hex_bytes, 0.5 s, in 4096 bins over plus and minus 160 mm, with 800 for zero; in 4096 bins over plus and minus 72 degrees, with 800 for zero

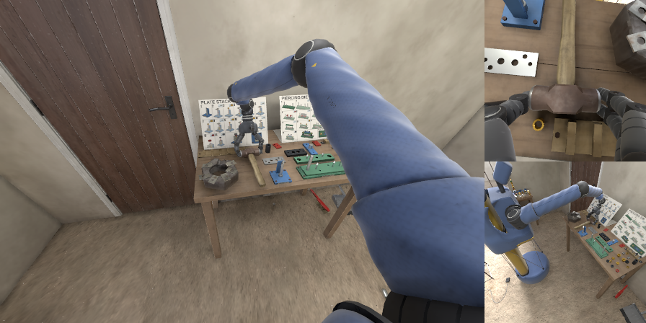R 42 546 781, 7 93 -37, -98 -1 -20, 109, tips 0 -67 176, 15 65 178, -15 65 178. Base. Head -14 38. Camera 1382, 0 62 78, 100 0 0

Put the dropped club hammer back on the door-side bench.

7F97F9830800800800608800800800800800800800800800800800800800800
